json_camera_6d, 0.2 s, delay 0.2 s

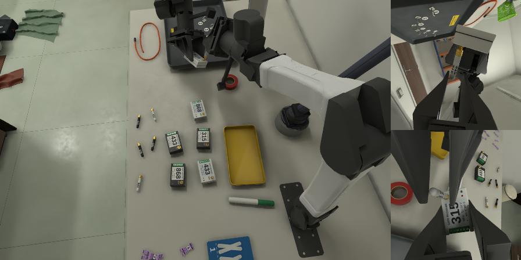R 5 -241 711, 7 97 23, -72 21 -67, 44. L 42 -272 672, -42 -65 63, -86 7 -50, 25. Camera 1477, -2 -43 -90
{"right": {"position": [0.005, -0.241, 0.711], "rotation": [0.693, 0.117, -0.711, -0.717, 0.207, -0.665], "gripper": 0.044}, "left": {"position": [0.042, -0.272, 0.672], "rotation": [-0.279, 0.756, 0.591, -0.864, 0.071, -0.499], "gripper": 0.025}}

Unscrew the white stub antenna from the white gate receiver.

{"right": {"position": [0.006, -0.236, 0.705], "rotation": [0.843, 0.051, -0.535, -0.515, 0.366, -0.775], "gripper": 0.034}, "left": {"position": [0.041, -0.278, 0.676], "rotation": [-0.287, 0.764, 0.578, -0.945, -0.125, -0.303], "gripper": 0.025}}
